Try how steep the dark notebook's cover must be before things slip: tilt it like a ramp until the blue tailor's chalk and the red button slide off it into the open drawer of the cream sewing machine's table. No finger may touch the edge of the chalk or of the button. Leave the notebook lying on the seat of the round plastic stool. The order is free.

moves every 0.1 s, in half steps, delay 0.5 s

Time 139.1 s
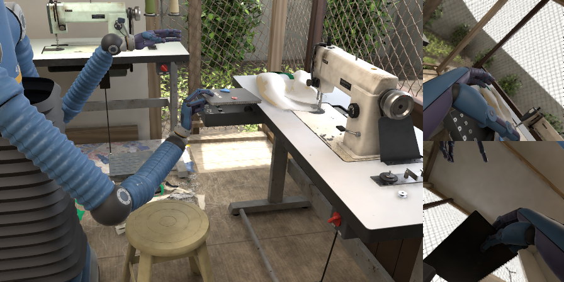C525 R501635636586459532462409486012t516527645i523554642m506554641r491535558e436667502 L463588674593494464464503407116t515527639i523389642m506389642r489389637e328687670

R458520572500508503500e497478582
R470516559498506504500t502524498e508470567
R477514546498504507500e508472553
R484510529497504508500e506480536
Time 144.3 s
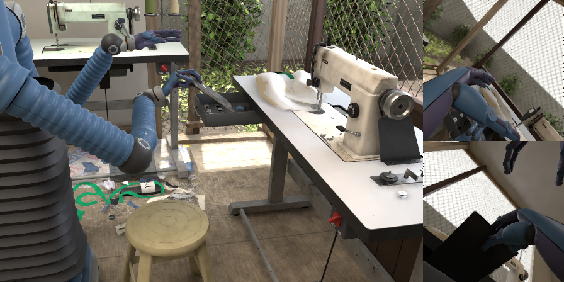C525 R491634672596517521516401505012t514527644i523554642m506554641r491535558e446648535 L463588674593494464464503407116t515527639i523389642m506389642r489389637e328687670

R465500486508500471500e501496507
R460494475508500473500e503500494
R453492462506498478500e492522474
R447488443503494486500e486540447
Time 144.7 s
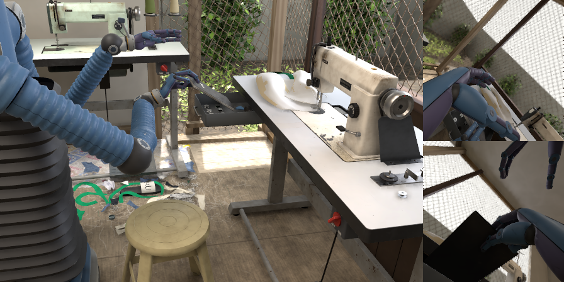C525 R487635671598502522502400502012t515527644i523554642m506554641r491535558e446649535 L463588674593494464464503407116t515527639i523389642m506389642r489389637e328687670

R441486429503492492500e494532429
R443486416502492496500e504518419
R445490409500492497500e508512415
R448500406501492499500e506510410
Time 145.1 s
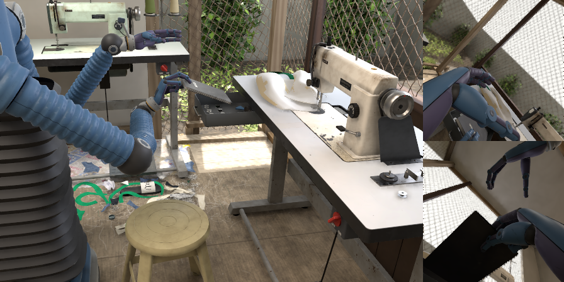C525 R479634667596486522486401497012t515527644i523554642m506554641r491535558e446650533 L463588674593494464464503407116t515527639i523389642m506389642r489389637e328687670

R453506404501490499500e504508408
R459512401502490496500e503504404
R462518398502490496500e500502401
R466524397501492499500e496498399
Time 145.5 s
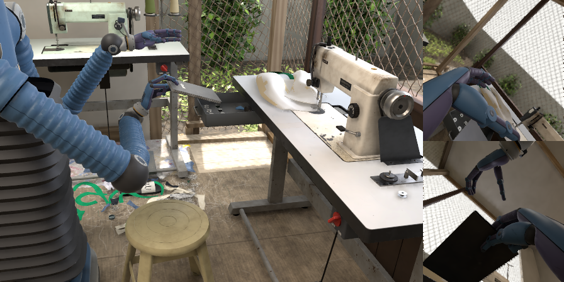C525 R465632648594483529484401496012t515527644i523554642m506554641r491535558e446655515 L463588674593494464464503407116t515527639i523389642m506389642r489389637e328687670

R471528396501492499500e493494399
R473534399501492499500e490492399
R479536402500490497500e489488403
R482538405500490497500e487486408
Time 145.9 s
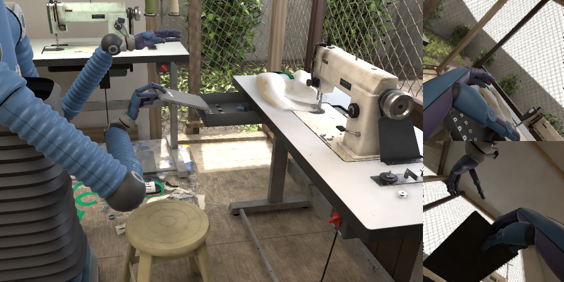C525 R456636627592483536484402494012t515527644i523554642m506554641r491535558e447657494 L463588674593493464464503407116t515527639i523389642m506389642r489389637e328687670

R484540408501492499500e484484413
R486544409501492499500e483484417
R487546410501492499500e480482420
R489550412501492499500e478482424
